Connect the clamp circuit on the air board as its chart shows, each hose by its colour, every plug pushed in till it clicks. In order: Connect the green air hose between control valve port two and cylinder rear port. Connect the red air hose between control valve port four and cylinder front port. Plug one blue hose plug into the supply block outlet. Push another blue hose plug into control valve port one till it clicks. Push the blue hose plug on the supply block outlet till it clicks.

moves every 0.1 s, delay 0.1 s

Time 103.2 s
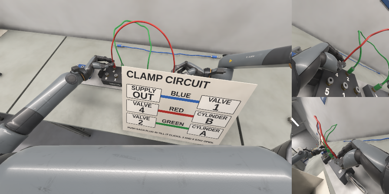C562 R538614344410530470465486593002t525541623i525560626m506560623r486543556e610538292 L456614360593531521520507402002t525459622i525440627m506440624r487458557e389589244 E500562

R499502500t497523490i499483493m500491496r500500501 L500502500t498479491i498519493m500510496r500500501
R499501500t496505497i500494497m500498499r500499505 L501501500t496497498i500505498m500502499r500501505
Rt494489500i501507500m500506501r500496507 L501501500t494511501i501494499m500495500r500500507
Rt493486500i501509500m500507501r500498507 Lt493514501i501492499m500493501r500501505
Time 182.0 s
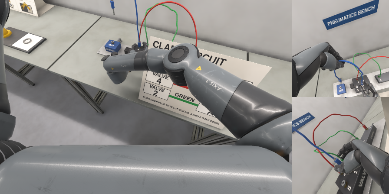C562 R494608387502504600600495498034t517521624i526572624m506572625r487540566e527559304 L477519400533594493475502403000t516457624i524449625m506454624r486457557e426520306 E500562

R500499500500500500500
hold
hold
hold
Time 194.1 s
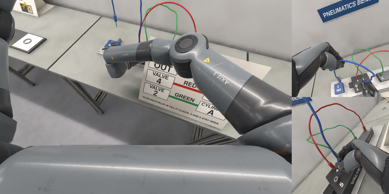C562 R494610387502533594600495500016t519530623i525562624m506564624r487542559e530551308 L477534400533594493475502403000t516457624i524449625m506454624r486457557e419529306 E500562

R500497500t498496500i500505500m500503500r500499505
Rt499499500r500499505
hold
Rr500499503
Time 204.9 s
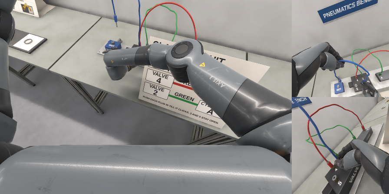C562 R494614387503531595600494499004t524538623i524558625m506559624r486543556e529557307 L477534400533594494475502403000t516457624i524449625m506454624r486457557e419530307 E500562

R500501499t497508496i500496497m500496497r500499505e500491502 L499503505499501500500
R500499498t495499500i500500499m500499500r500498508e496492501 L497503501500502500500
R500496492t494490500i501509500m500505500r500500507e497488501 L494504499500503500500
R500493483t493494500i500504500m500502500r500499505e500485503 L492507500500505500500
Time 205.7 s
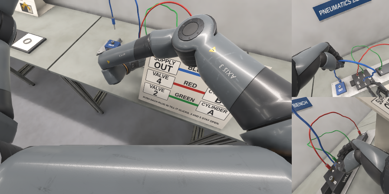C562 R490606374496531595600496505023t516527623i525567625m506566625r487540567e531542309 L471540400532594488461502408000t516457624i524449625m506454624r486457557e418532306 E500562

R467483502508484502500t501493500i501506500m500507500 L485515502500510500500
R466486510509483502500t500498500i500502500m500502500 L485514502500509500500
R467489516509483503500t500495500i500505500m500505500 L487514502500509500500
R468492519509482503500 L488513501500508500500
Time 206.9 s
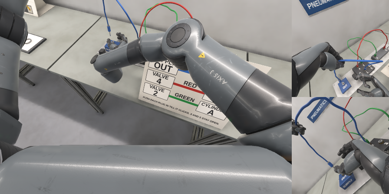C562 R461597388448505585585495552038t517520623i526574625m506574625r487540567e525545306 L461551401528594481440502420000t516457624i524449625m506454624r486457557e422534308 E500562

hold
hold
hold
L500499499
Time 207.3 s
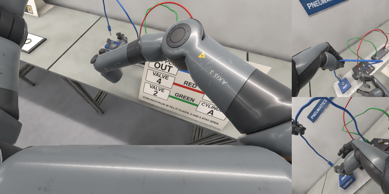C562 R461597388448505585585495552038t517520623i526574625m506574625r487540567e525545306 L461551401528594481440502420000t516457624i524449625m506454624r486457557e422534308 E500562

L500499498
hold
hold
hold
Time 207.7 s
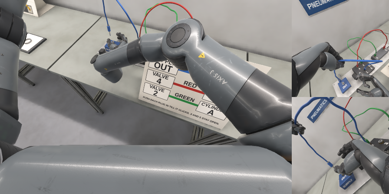C562 R461597388448505585585495552038t517520623i526574625m506574625r487540567e525545306 L461551401528594481440502420000t516457624i524449625m506454624r486457557e421534307 E500562

hold
hold
hold
hold
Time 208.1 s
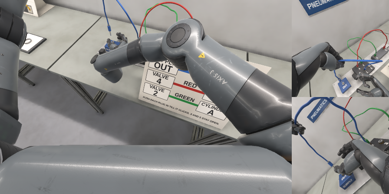C562 R461597388448505585585495552038t517520623i526574625m506574625r487540567e525545306 L461551401528594481440502420000t516457624i524449625m506454624r486457557e421534307 E500562

hold
hold
hold
hold
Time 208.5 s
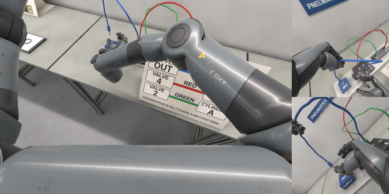C562 R461597388448505585585495552038t517520623i526574625m506574625r487540567e525545306 L461551401528594481440502420000t516457624i524449625m506454624r486457557e421534307 E500562

hold
hold
hold
hold
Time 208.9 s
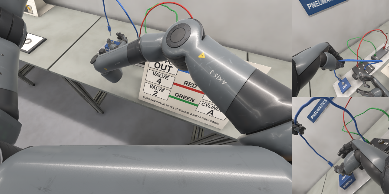C562 R461597388448505585585495552038t517520623i526574625m506574625r487540567e525545306 L461551401528594481440502420000t516457624i524449625m506454624r486457557e421534307 E500562

R500501500
Le497496498
Re496497497 Le496495498
Re494496496 L500500499e495495499
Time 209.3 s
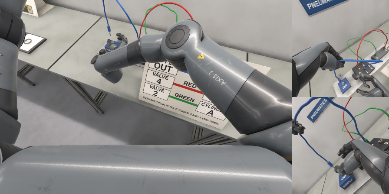C562 R461599388448505585585495552038t517520623i526574625m506574625r487540567e524546305 L461552401528594481440502420000t516457624i524449625m506454624r486457557e420534307 E500562

Re493496495 Le494495498
Re493496494 Le494493498
Re493496494 Le495492498
Re493497494 Le496492498
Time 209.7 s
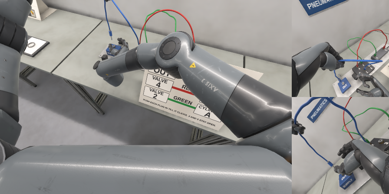C562 R461606388448504585585494552038t517520623i526574625m506574625r487540567e521552303 L461560401528594481440502420000t516457624i524449625m506454624r486457557e418539306 E500562

Re494497494 Le497493499
R500499499e495497495 Le498494499
R500499499e497498496 Le499496499
hold
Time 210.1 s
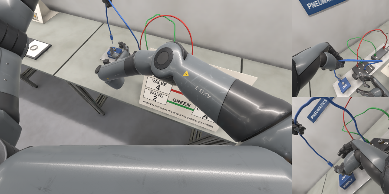C562 R461611388448504585585495552038t517520623i526574625m506574625r487540567e519556301 L461565401528594481440502420000t516457624i524449625m506454624r486457557e417541306 E500562

L501499500
hold
hold
hold
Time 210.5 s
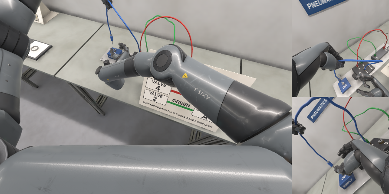C562 R461612388448505585585495552038t517520623i526574625m506574625r487540567e519556300 L461566401528594481440502420000t516457624i524449625m506454624r486457557e417542306 E500562

hold
R501500500 L501499499
R502500499 L502499499 B501500502
R503500498 L503500498500501500500 B502500504
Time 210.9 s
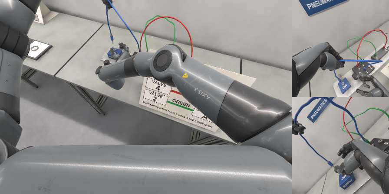C562 R462612388448505585585495552038t517520623i526574625m506574625r487540567e519556301 L461566401529594481440502420000t516457624i524449625m506454624r486457557e417542306 E500562

R504499498 L503500498 B503500506
R504500497500501501500 L505500497 B504500508
R506500496 L507500496500501500500 B505500511
R508500495500502500500 L509500496500502500500 B506500513
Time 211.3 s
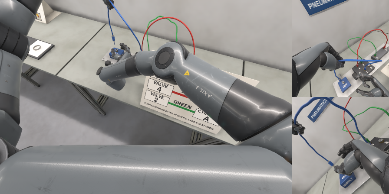C562 R463612387448504586585495552038t517520623i526574625m506574625r487540567e520555301 L463566399528594481439502421000t516457624i524449625m506454624r486457557e417542306 E500562

R512499496 L512500496500502500500 B507500514
R514500495500502500500 L516500495500502500500 B508500515
R517500495500503500500 L519500495500503500500 B508500516
R518500495500504500500 L520500495500503500500 B509500518
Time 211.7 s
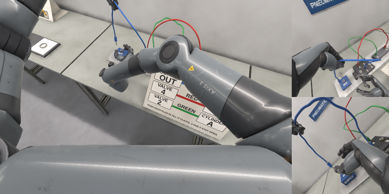C562 R470612384451504587587495549038t517520623i526574625m506574625r487540567e523552304 L470566397527594480436502423000t516457624i524449625m506454624r486457557e417544306 E500562

R520500494500504500500 L521500493500503500500 B510500520
R520500492500503500500 L522500492500504500500 B511500521
R521500493500504500500 L523500493500504500500 B511500521
R523500493500505500500 L526499492500504500500 B511500522
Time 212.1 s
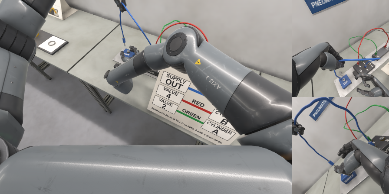C562 R479612381457505590590495544038t517520623i526574625m506574625r487540567e528548307 L480566394526594478432502427000t516457624i524449625m506454624r486457557e420545307 E500562

R524500492500504500500 L528500492500504500500 B511500523
R524499490501504500500 L528500491500505500500e509500503 B511500523
R525500490501505500500 L527499490500505500500e508498503 B512500524
R525500490500505500500 L527499489500504499500e507500503 B512500524
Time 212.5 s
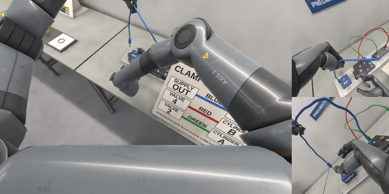C562 R490612377463504593593494538038t517520623i526574625m506574625r487540567e532545309 L491565390524594476427502432000t516457624i524449625m506454624r486457557e423544308 E500562

R525500490500505501500 L527500490500504499500e508500503 B511500523
R525499490500505500500 L528501489500505500500 B511500523
R525500489500505500500 L528500489500505500500 B511500522
R524500489500505500500 L527499489500504500500 B511500522
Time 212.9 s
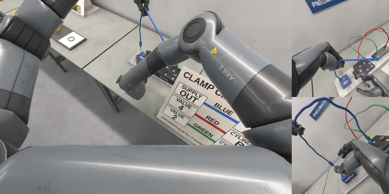C562 R501612373469504595595495531038t517520623i526574625m506574625r487540567e537543311 L504566385523594475422502437000t516457624i524449625m506454624r486457557e428545310 E500562

R524500490500504500500 L527499489500504500500 B510500521
R522500490500504500500 L525499489500504500500 B510500520
R521500490500505500500 L523500489500504500500 B509500518
R520500490500504500500 L522500490500504500500 B508500517
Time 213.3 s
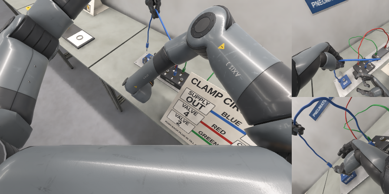C562 R511612368476505597597495525038t517520623i526574625m506574625r487540567e541541312 L515566380521594473419502442000t516457624i524449625m506454624r486457557e433545311 E500562

R519499491501504500500 L521499490500504500500 B508500515
R517499492501504500500 L519499491500503500500 B507500513
R515500493500503500500 L517500493500503500500 B505500511
R513500493500503500500 L515500493500503500500 B504500510
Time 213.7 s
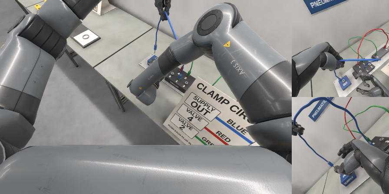C562 R519612364481504598598495520038t517520623i526574625m506574625r487540567e545540312 L523566377520594472416502446000t516457624i524449625m506454624r486457557e437545311 E500562

R511499494 L513499493501502500500 B504500508
R509500495500502500500 L511499495501502500500 B503500506
R507500497 L509500497
R506500498500502501500 L507500498500501500500 B501500501
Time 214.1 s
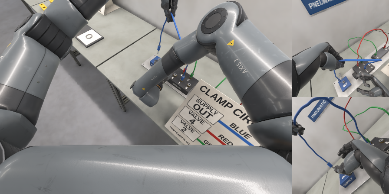C562 R523612363483504599598494517038t517520623i526574625m506574625r487540567e546540312 L528566375519594472414502449000t516457624i524449625m506454624r486457557e440545312 E500562

R505499499 L506500498
R504500499 L504500499
R503500500 L502500500500501500500
hold
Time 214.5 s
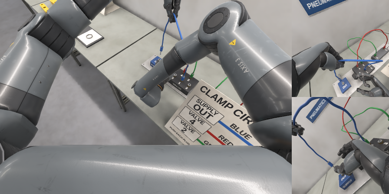C562 R525612362485504599599495515038t517520623i526574625m506574625r487540567e547540313 L530566374519594472414502449000t516457624i524449625m506454624r486457557e441545312 E500562

hold
hold
hold
hold
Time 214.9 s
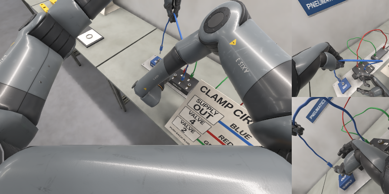C562 R526612362485504599599495515038t517520623i526574625m506574625r487540567e548540313 L530566374519594472413502450000t516457624i524449625m506454624r486457557e442545312 E500562

hold
hold
hold
hold
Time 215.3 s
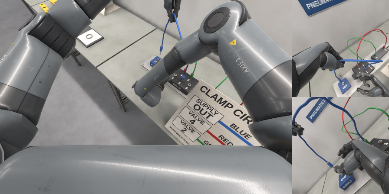C562 R525612362485504599599495515038t517520623i526574625m506574625r487540567e548540313 L530566374519594472413502450000t516457624i524449625m506454624r486457557e442545312 E500562

hold
hold
hold
hold
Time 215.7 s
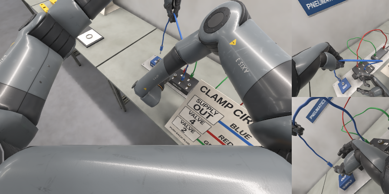C562 R525612362485504599599495515038t517520623i526574625m506574625r487540567e548540313 L530566374519594472413502450000t516457624i524449625m506454624r486457557e442545312 E500562

hold
hold
hold
hold
